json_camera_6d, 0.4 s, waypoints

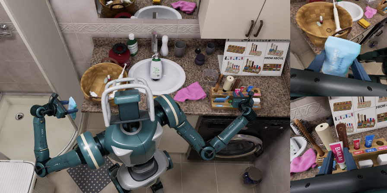R 554 -18 1518, 1 -54 84, 100 1 0, 27. L -416 56 1448, 61 -9 79, 64 64 -42, 61. Base. Camera 2327, -2 -54 -84
{"right": {"position": [0.554, -0.018, 1.518], "rotation": [0.003, -0.845, -0.535, 1.000, 0.005, -0.003], "gripper": 0.027}, "left": {"position": [-0.416, 0.056, 1.448], "rotation": [0.467, -0.761, -0.450, 0.640, 0.642, -0.422], "gripper": 0.061}, "base": [0.000, 0.000, 0.000]}

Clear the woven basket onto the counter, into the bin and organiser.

{"right": {"position": [0.714, -0.012, 1.544], "rotation": [0.057, -0.826, -0.562, 0.991, 0.115, -0.070], "gripper": 0.023}, "left": {"position": [-0.416, 0.056, 1.448], "rotation": [0.468, -0.761, -0.450, 0.640, 0.642, -0.422], "gripper": 0.059}, "base": [0.000, 0.000, 0.000]}
